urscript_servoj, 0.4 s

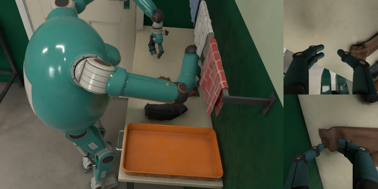R joints 69 32 -55 74 -124 86 78, 575 -127 834, 20 -4 -98, -86 48 -19, 34, tips 0 -26 145, 12 25 147, -12 25 147. L joints 106 50 -112 93 -72 53 -28, 490 142 881, 2 -9 -100, 11 -99 9, 34, tips 0 26 146, 12 -25 147, -12 -25 146. Torso joints 482. Base. Camera -131 -856 1760, 33 61 -72, 90 -44 4
servoj([1.1978, 0.5645, -0.9552, 1.2936, -2.1719, 1.5032, 1.3651]) # right
rq_move(186) # right
set_thumb([0.000, -0.026, 0.145]) # right
set_index([0.012, 0.025, 0.147]) # right
set_middle([-0.012, 0.025, 0.147]) # right
servoj([1.8475, 0.8777, -1.9503, 1.6308, -1.2584, 0.9192, -0.4926]) # left
rq_move(187) # left
set_thumb([0.000, 0.026, 0.146]) # left
set_index([0.012, -0.025, 0.147]) # left
set_middle([-0.012, -0.025, 0.146]) # left
set_torso([0.482])
set_base([0.000, 0.000, 0.0000])

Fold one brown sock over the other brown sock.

servoj([1.1524, 0.6563, -0.9518, 1.5001, -2.2103, 1.5462, 1.4720]) # right
set_index([0.012, 0.025, 0.146]) # right
set_middle([-0.012, 0.025, 0.146]) # right
servoj([1.8493, 0.8145, -1.9432, 1.6861, -1.3006, 0.8504, -0.3309]) # left
rq_move(188) # left
set_thumb([0.000, 0.027, 0.145]) # left
set_index([0.012, -0.024, 0.146]) # left
set_middle([-0.012, -0.024, 0.146]) # left
